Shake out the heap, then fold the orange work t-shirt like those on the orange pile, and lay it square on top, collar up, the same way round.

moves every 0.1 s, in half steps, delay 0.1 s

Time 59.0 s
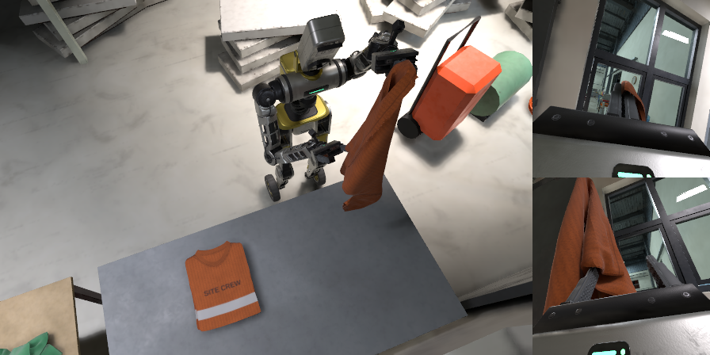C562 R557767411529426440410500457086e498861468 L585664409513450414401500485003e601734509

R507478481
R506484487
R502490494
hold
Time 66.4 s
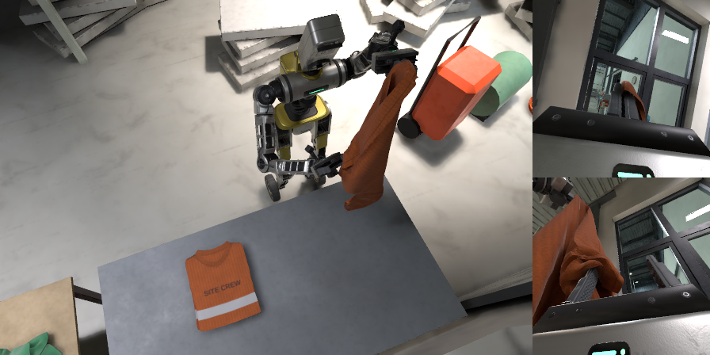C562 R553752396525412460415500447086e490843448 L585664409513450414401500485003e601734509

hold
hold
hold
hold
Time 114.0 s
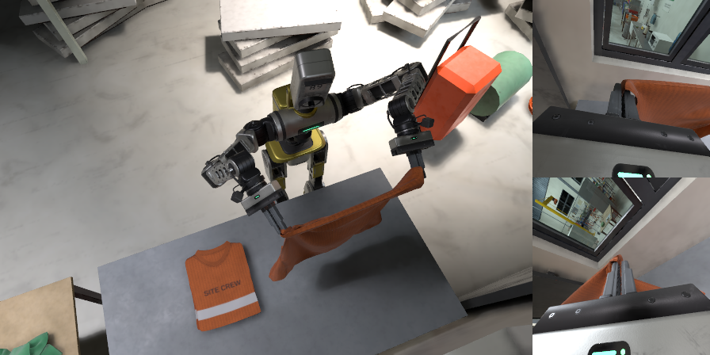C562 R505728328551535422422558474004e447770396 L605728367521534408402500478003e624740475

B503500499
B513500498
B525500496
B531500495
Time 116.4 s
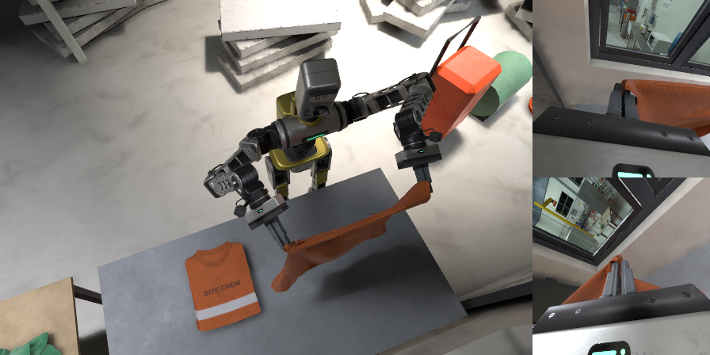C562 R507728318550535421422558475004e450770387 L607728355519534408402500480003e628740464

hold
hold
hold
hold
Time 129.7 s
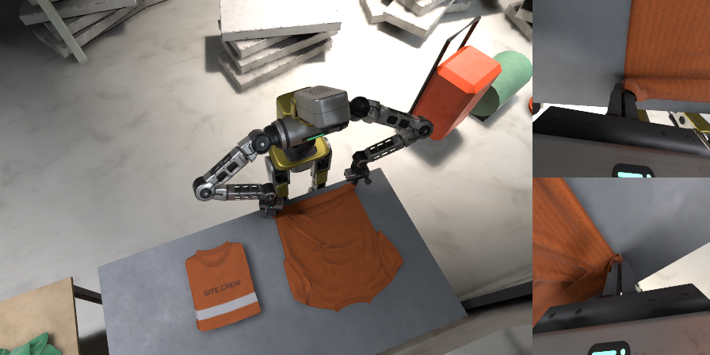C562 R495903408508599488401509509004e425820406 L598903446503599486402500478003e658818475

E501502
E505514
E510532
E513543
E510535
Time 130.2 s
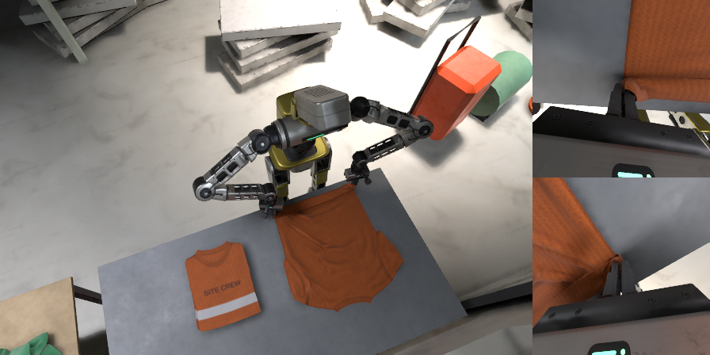C562 R495903408508599488401509509004e425820406 L598903446503599486402500478003e658818475

hold
hold
hold
hold
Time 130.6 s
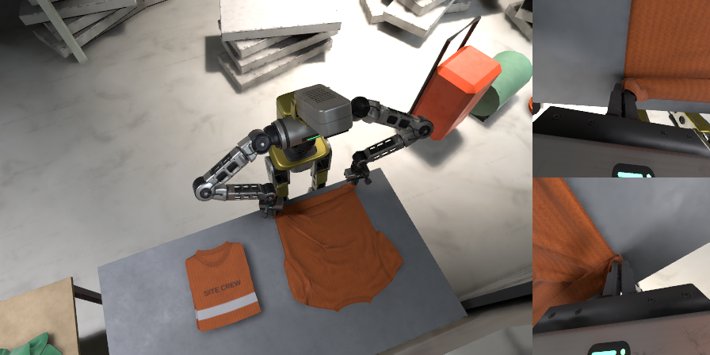C562 R495903408508599488401509509004e425820406 L598903446503599486402500478003e658818475

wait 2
R497514501 L502512501
R497522503 L499522502501500498500
R497518503 L499516502
hold
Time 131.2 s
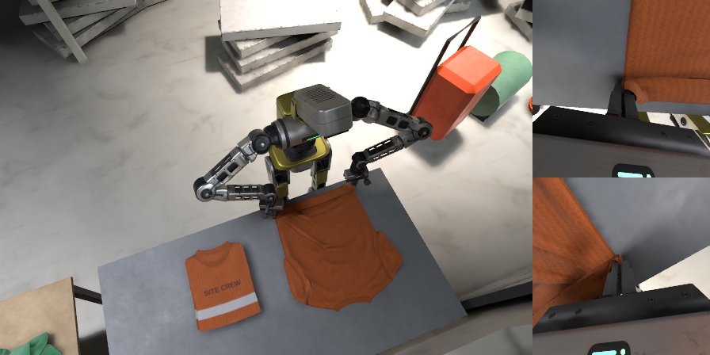C562 R496905408508599488401509509004e426821405 L598905446503599486402500478003e658819474

L502504501
hold
R500500500500500500500 L500498500500500500500
L500498500
hold
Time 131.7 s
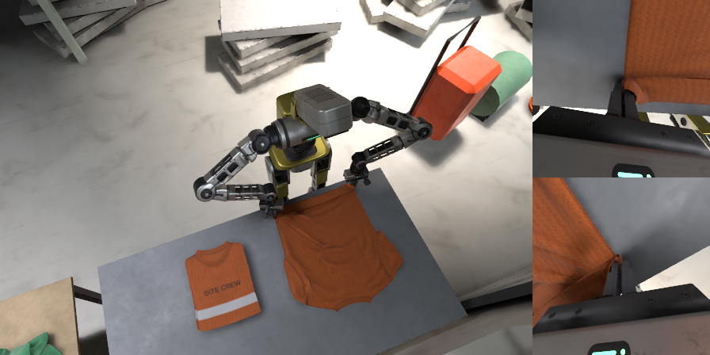C562 R496904408509599487401510509004e426821405 L597905446503599486402500478003e658819474

hold
hold
R500500500500500500500 L500500500500500500500
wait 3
R498502499499500502529 L502502501500500500530
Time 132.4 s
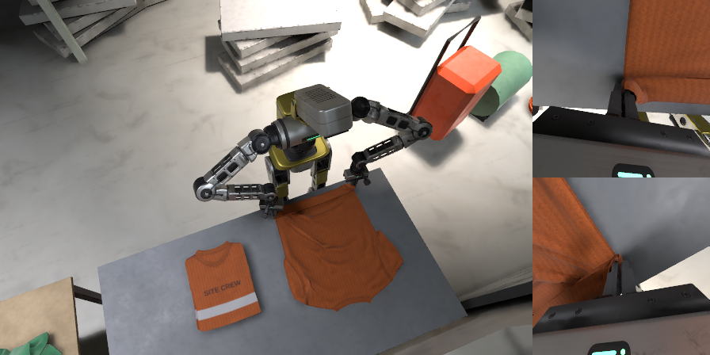C562 R496904408509599487401510509004e425821406 L597905446503599486402499479003e658819474

hold
hold
hold
hold
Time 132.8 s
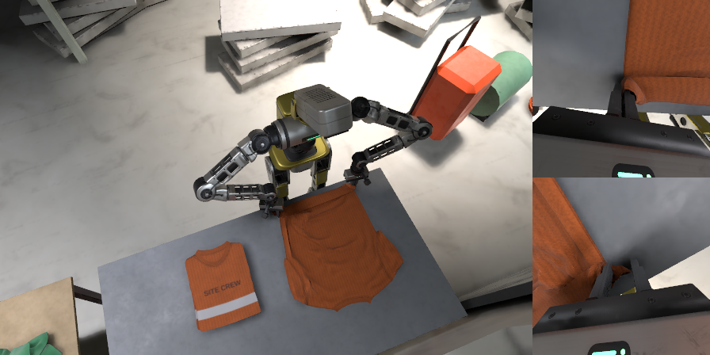C562 R496904408508599487401510509033e426821405 L598905446503599486402499479012e658819474

hold
hold
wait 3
R493498502504502501500 L503494503503500499500
R486494503507504505500 L508488507504500500500
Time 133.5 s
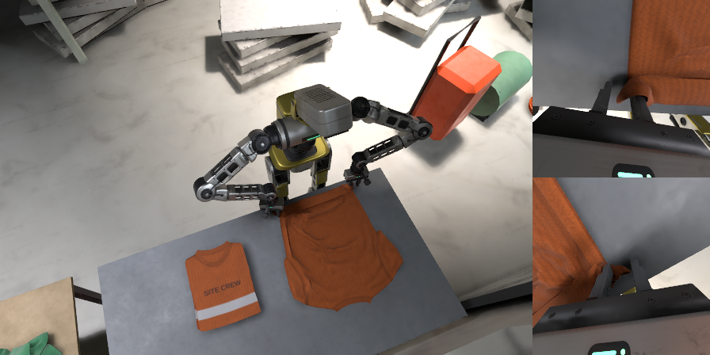C562 R496904408508599487401509509033e425821406 L598905446503599486402500479033e658819474

R483482505507508505500 L509476510504500500500
R484470503505510504500 L510466512504500500500
R485464499503510503500 L512462509504500500500
R486464497504512501500 L513468505504500500500
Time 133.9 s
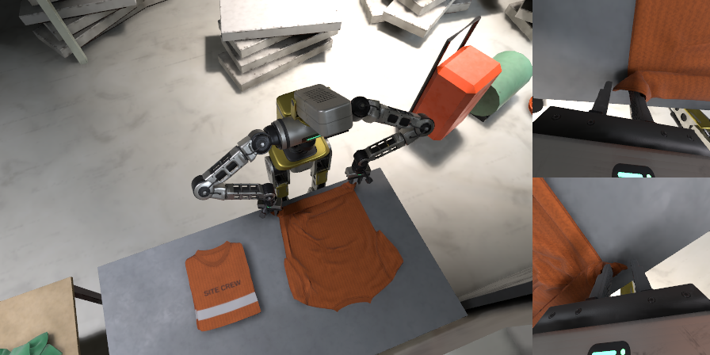C562 R492900408504600491401506515033e423817407 L600899448503599489402501479033e660814479

R487468495506516502500 L508482501
R493482495
R499496497
hold
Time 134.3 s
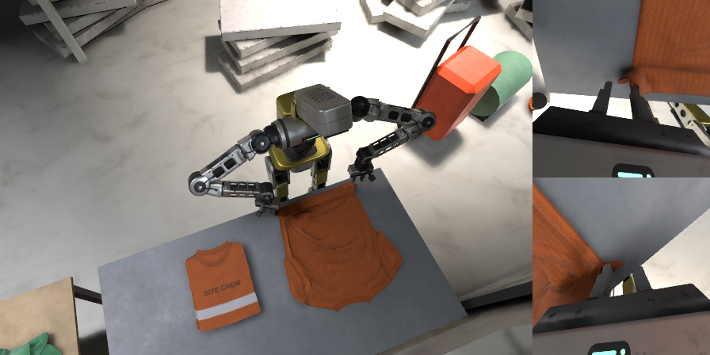C562 R490894408503600494403504523033e421814408 L601896449503600491402501478033e660812480

L500500500
R500500500
B499500500
B492500500
B478500500
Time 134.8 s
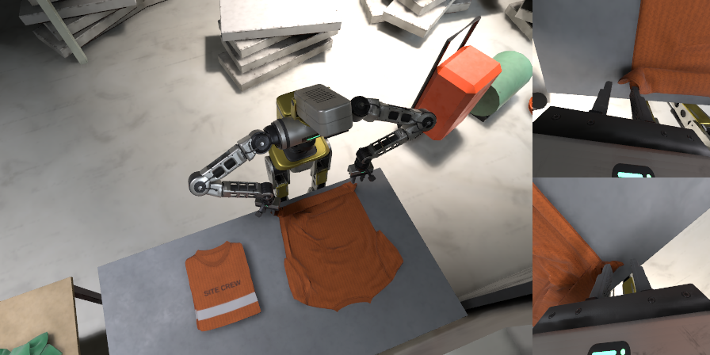C562 R490894408503600494403504523033e421814409 L601896449503600491402501479033e660812482

L499500502500500500500 B463500500
L499498504 B452500500
B445500501
B444500501
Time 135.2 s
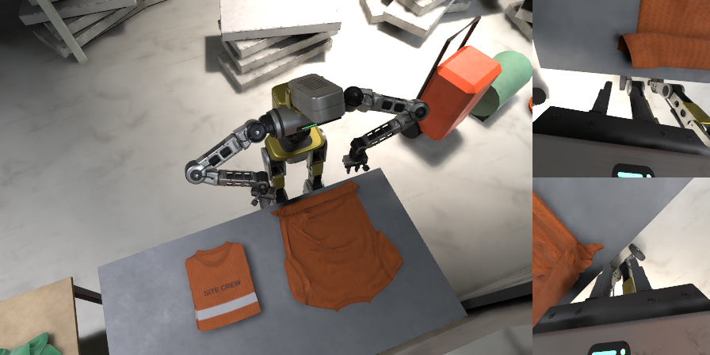C562 R483894427503600494403504523033e414814427 L594896468503600491402501478033e653812500

B447500500
R500500500500502500500 B456500500
B468500500
B483500500
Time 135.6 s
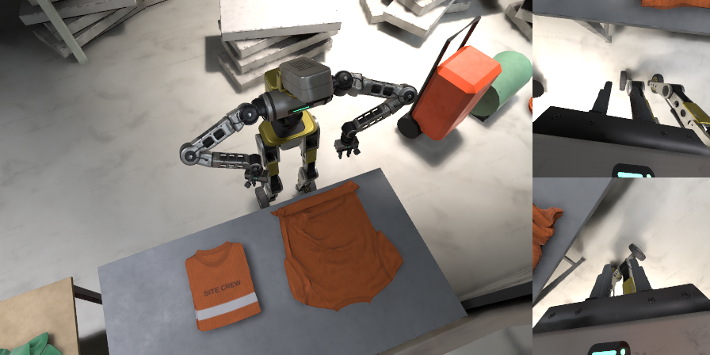C562 R476894446503600493403504524033e407814446 L587895487503600491402501478033e646812519

hold
hold
hold
hold
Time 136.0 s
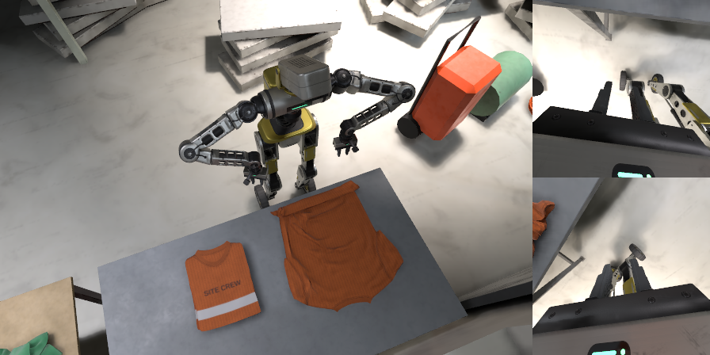C562 R476894446503600494403504524033e407814447 L587896488503600491402501478033e646812520

hold
hold
hold
R501500496502514501519 L501500496502484501539
R503500492502532501500 L503500491503464503500
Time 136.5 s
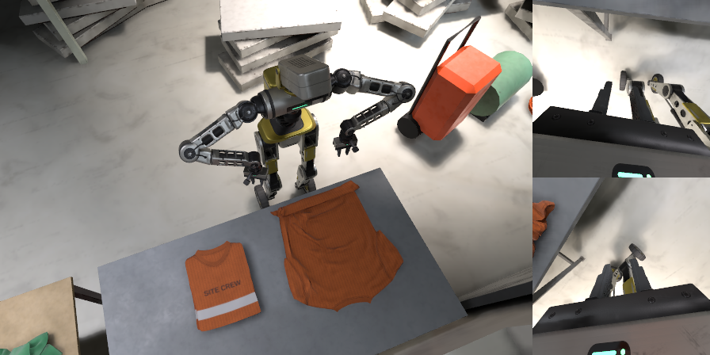C562 R476894447503600494403504525036e407814447 L587895488503600492403501477036e645812519

R507500486504548500500 L507500486505446504500
R508500484506560500500 L509500482506430507500
R509500482506566500500 L508500479506424507500
R509500482506568500500 L508498479507424505500
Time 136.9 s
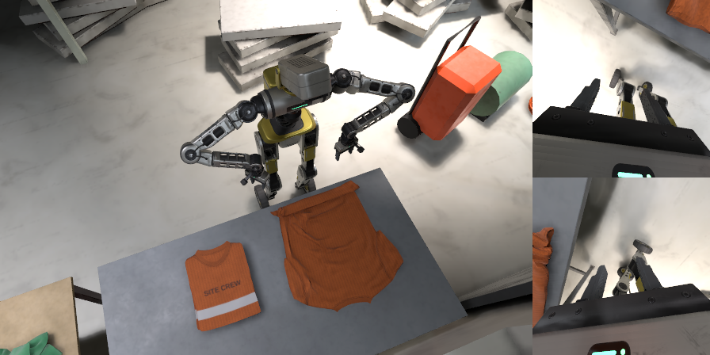C562 R477894444501600497420502560052e409816445 L588895484502600497423499437072e645813519

R511500483504568500500 L508498479505424504500
R511500483503568499500 L508500477501422503500e500500496
R509500482502568501500 L508500477499422502500e500500496
R509500482502568501500 L508498477500424500500
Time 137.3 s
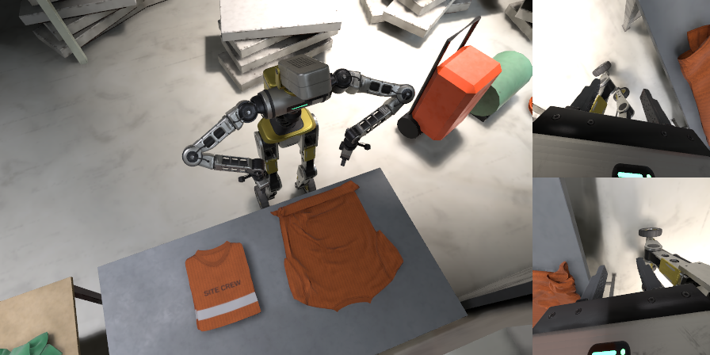C562 R479894440500600500461500592052e411818443 L590895479500600500471500404072e645814518

R510500480500568500500 L508498477500424500500
R510500480498570499500 L508500477500422500500
R509500482500570500500 L510500478500422500500
R509500482500568500500 L510500478500424500500
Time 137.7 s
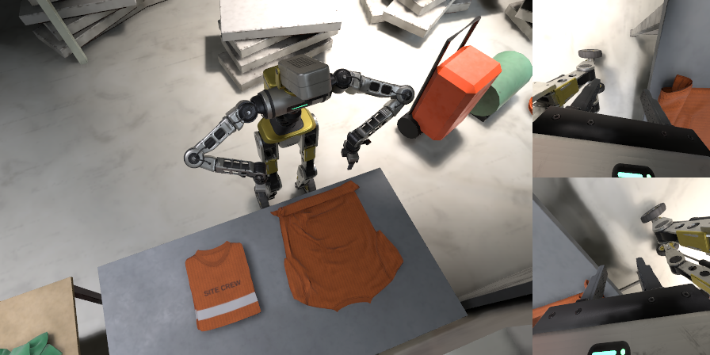C562 R482894435500600500513500599052e412820442 L592895475500600501529501404072e645815517

R510500480500568500500e510506491 L508500477500424500500
R511500481500568500500e510506489 L508500477500422500500e497502490
R511498481500568500500 L509498476498422499500
R510500480500568500500 L509498476499424497500
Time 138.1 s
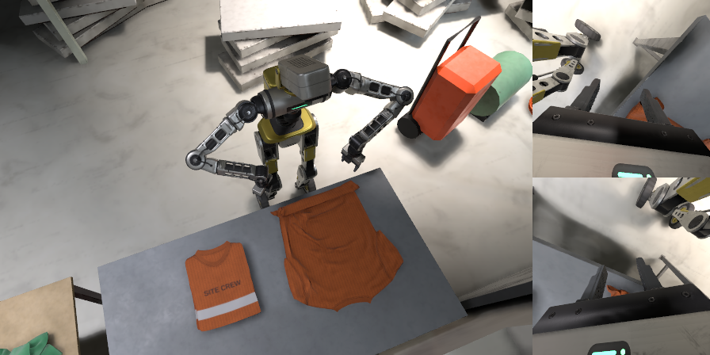C562 R483894432500600500555500583052e414821441 L594895470499600501573501431072e644816516

R510500480500568500500 L508500477500424500500
R510500480500570500500 L510500478500422500500
R509500482500570500500 L510500478500422500500
R509500482500568500500 L508498477500424500500
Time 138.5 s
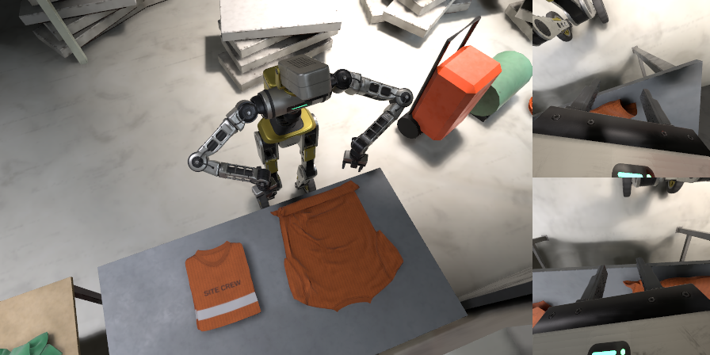C562 R486894427500600500593500538052e417825440 L596895464500600500600500491072e643819514

R510500480500568500500 L508498477500424500500e497504490
R511500481500568500500 L508498477500422500500e497504490
R511500481500568500500 L509500476500422500500e495508490
R510500480500568500500 L508500477501424498500e495510490
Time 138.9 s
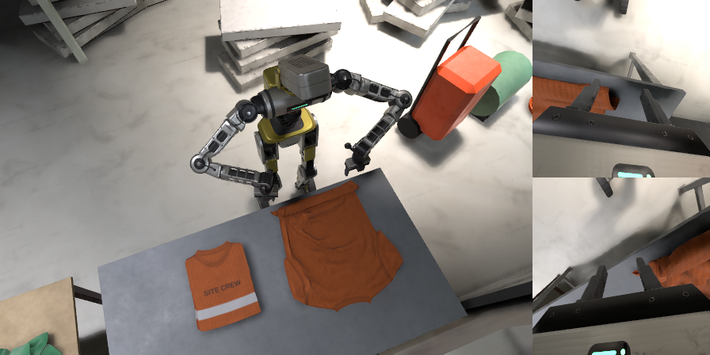C562 R488894423500600501599500487052e419828439 L598894459499600500588500548072e643820512

R509500482500568500500 L508498477501424498500e495508490
R509500482499570502500 L508500477500422500500e496508492
R509500482499570502500 L508500477500422500500e496508492
R510500480498568499500 L511498476500422500500
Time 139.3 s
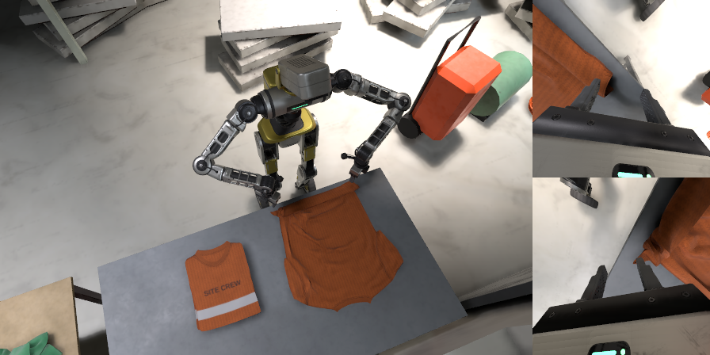C562 R490894419500600501579501438052e422831438 L600894454500600501546500589072e641822510

R510500480498568499500 L510498478500422500500
R510500480500568500500 L508500477500424500500
R510498480500568500500e513508494 L508500477501424498500
R509500482500566500500 L508500477501426498500
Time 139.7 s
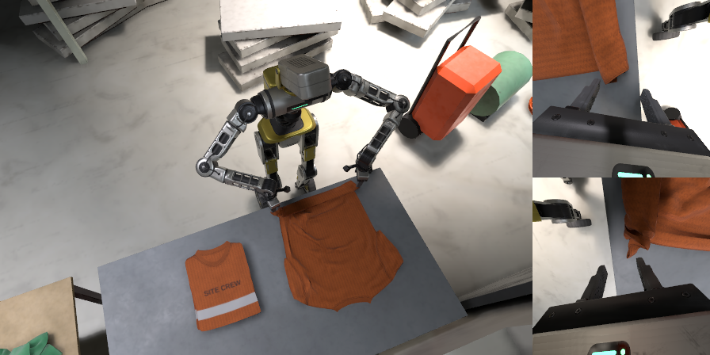C562 R492894414500600500537500407052e425833437 L602894449499600501489499599072e640824508

R507500486500554500500 L507500481498438499500
R506500489500538500500 L504500489498456499500
R504498495498520499500 L502498494500478500500
R501500498
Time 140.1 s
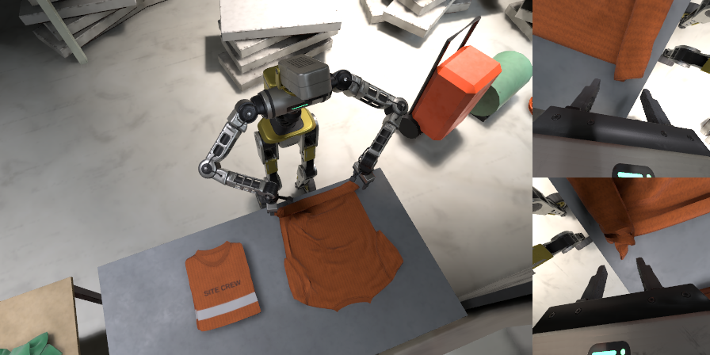C562 R494894411500600500502500400052e426835437 L603894446500600500450500587072e639826507

L501500498
L500500500500500500500
hold
L500500500
R502504501 L500506500
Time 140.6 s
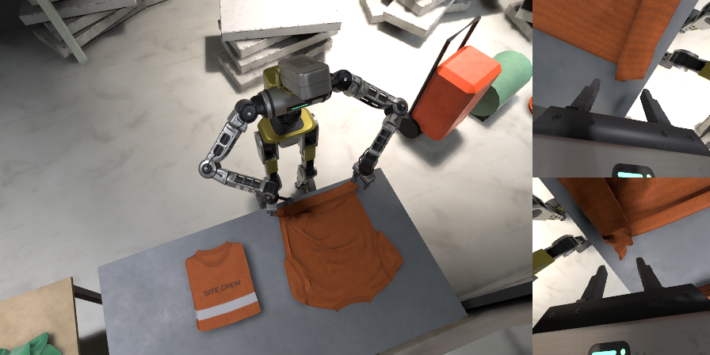C562 R494894411500600500501500400052e426835437 L603894446500600500449500586072e639826507

R502510501 L500512500
R504518500 L498516499
R504522500 L496520499
R504522500 L496524499
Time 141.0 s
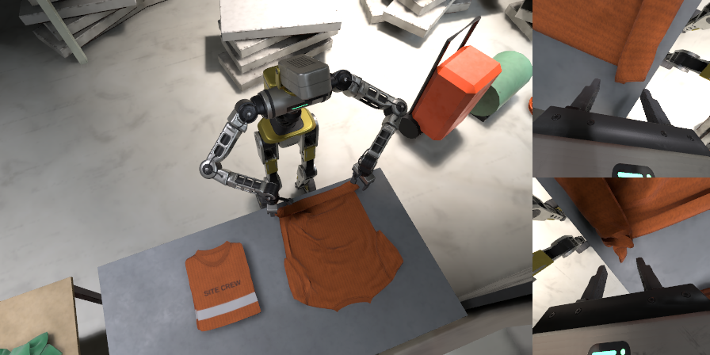C562 R495897411500600500501500400052e427837437 L603897446500600500449500586072e638827507

R504522501501502503500 L498522499
R504518501 L500518500
R504512500500500500500 L498512499
R501506498 L498506499
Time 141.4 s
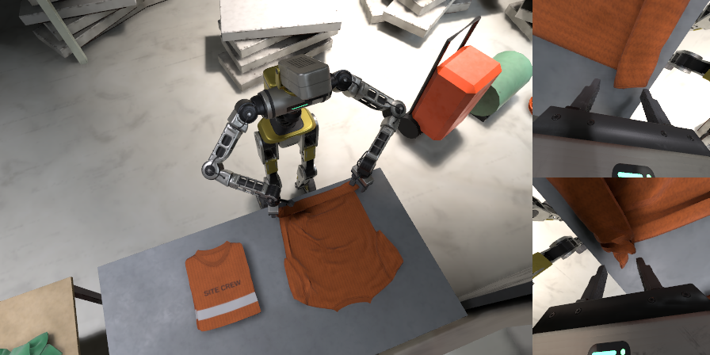C562 R495901411499600500501500400052e429839438 L603901445500600500449500586072e637829506

R500502500 L500502500
hold
hold
R500502500 L500502500
R500504500 L500504500
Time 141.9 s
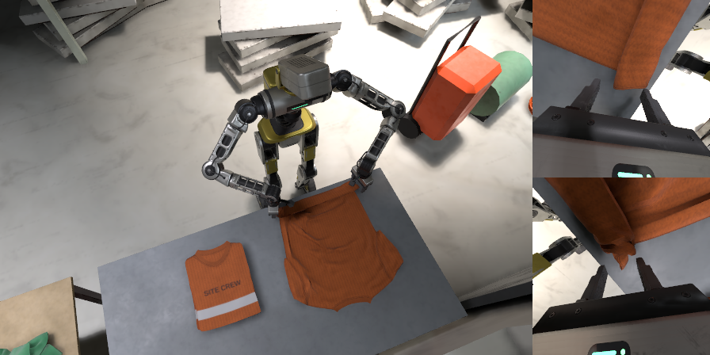C562 R495902411500600500501500400052e429839438 L603902445500600500449500586072e637829506

R500504500 L500504500
R500506500 L500506500
R500506500 L500506500
R500506500 L500506500
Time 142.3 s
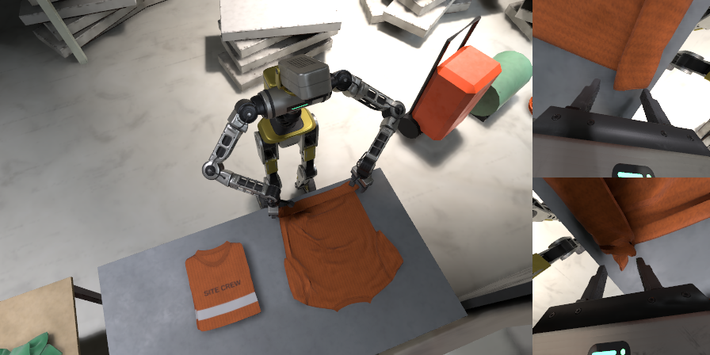C562 R495903411500600500501500400052e429839438 L603903445500600500449500586072e637830506

R500506500 L500504500
L500504500
R500504500 L500506500
R500506500 L500506500
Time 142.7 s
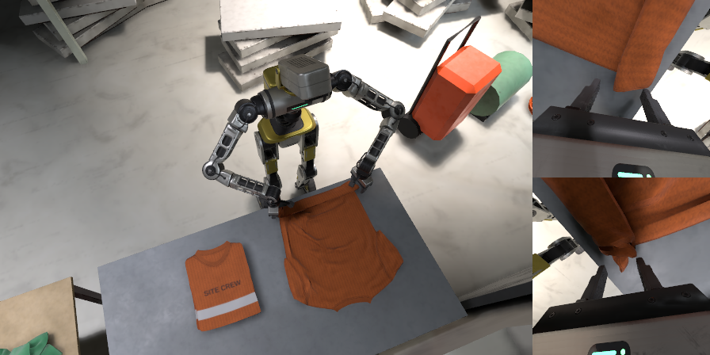C562 R495904411500600500501500400052e429839438 L603904445500600500450500586072e637830506

R500506500 L500506500
R500506500 L500504500
R500506500 L500504500
R500506500 L500506500498498499500
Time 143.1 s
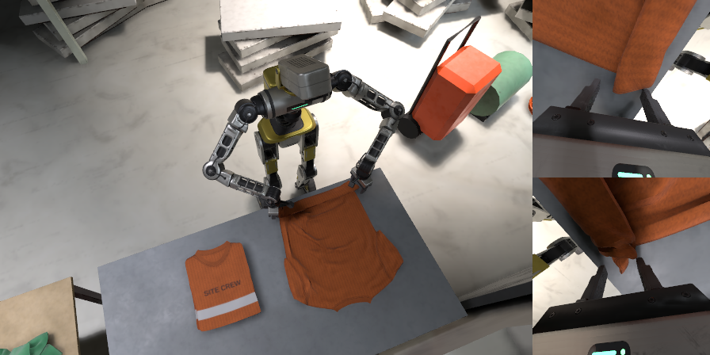C562 R495905411499600500501500400052e430840438 L602905445500600500449500586072e637831506

R500504500 L500506500e501496496
R500504500 L500506500
R500506500
R500506500 L500506500
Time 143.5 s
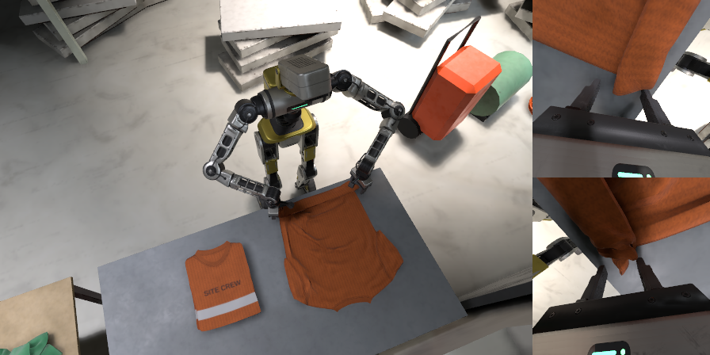C562 R495906411500600500501500400052e430840439 L602906445500600500449500586072e637830506

R500506500 L500506500
R500506500 L500506500
R500504500 L500506500
R500504500 L500506500
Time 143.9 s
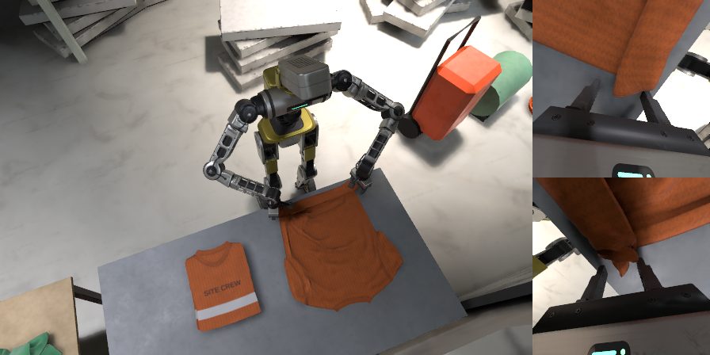C562 R495907411500600500501500400052e430841439 L603907445500600500449500586072e637831505

R500506500 L500506500
R500500500 L500500500
hold
hold
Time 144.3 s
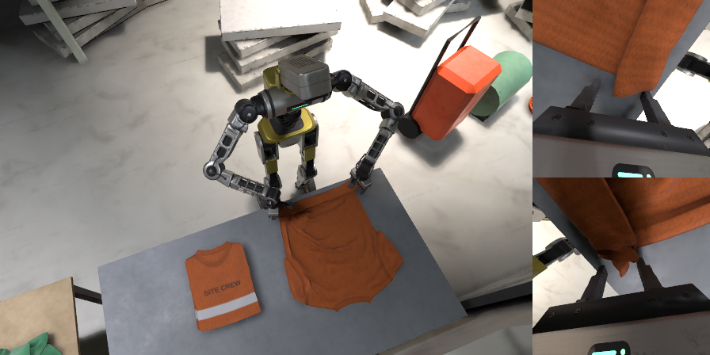C562 R495907411500600500501500400052e430841439 L603907445500600500449500586072e637831505

hold
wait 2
R498500499499500497460 L500500500500502500460
R496500499499498497460 L500500500502502501460
R496500499500498500466 L501500498500502500460
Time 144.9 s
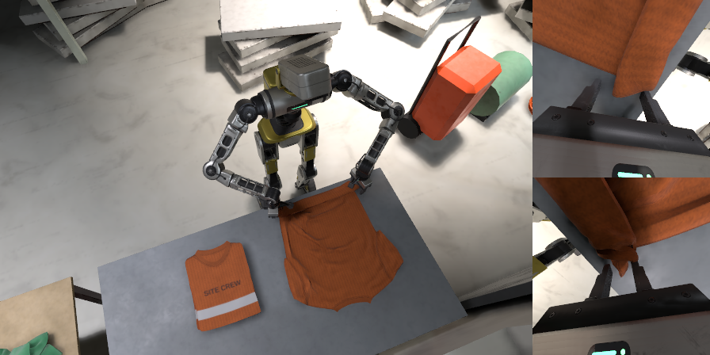C562 R495907411501600500501500400012e429841439 L603907445500600500449500586038e636831505

R498500499500500500500 L499500497500500500462
hold
hold
hold
R500500500
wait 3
R503490497499500497500 L500490500497500501500
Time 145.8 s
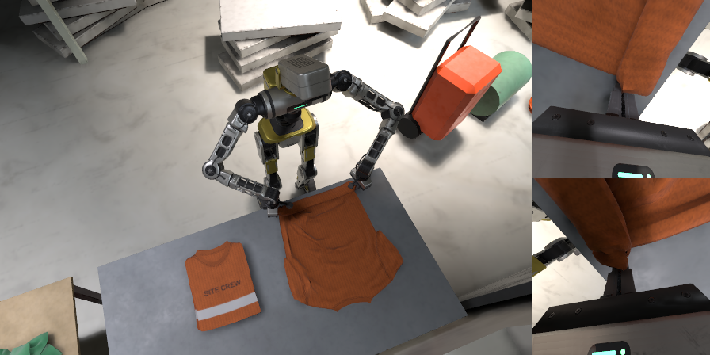C562 R495907411501600500501500400003e429840439 L602907445500600500449500586003e636831505

R506478496500500494500 L499478497494500504500
R507464494500502487500 L498464495492500510500
R508456490500502483500 L496456494489500513500
R510452489500500483500 L494452493489498513500
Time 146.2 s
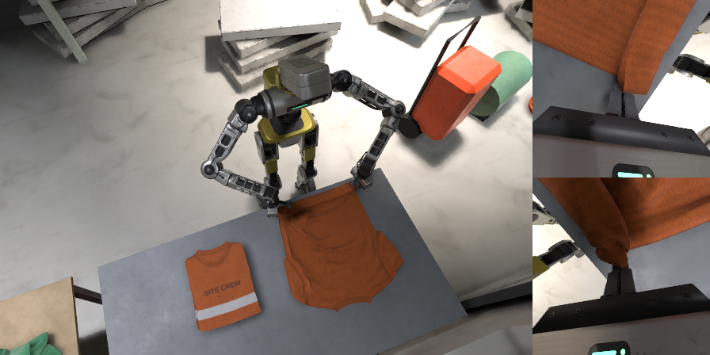C562 R496901410508600500500499400003e426838440 L602902444495600495450501586003e639828509

R510452489500498483500 L494452493489500513500
R510452489495490483500 L495450490485510512500
R511452487492480482500 L495450490481522510500
R511450487490472481500 L495452490480528508500
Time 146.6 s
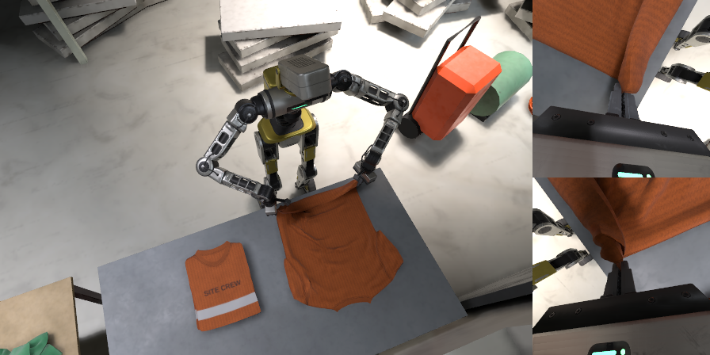C562 R498891407520598498506497400003e422833440 L601891442486598485453506588003e642823514

R511452487488468481500 L494452487479532505500
R511452487486464480500 L492452486476536506500
R511452487486462480500 L492452486476540506500
R512458492483456483500 L493458489476544502500
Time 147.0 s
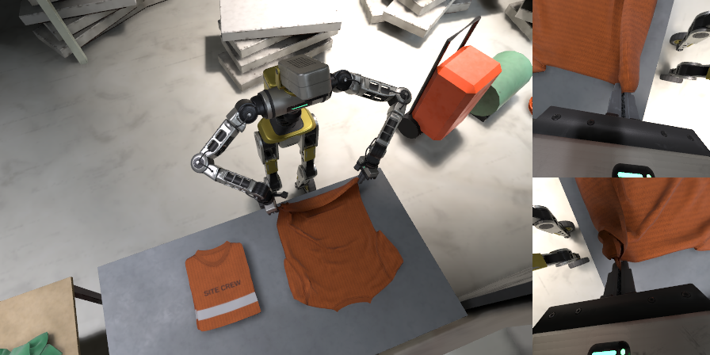C562 R501880405535593496530485406003e417828441 L599880440476593474477520595003e644819519

R509466493478452485500 L493466489474548497500
R507472494474450490500 L495472492473550492500
R504478495472448494500 L496478494475550487500
R503482497470448495500 L496482492474550484500
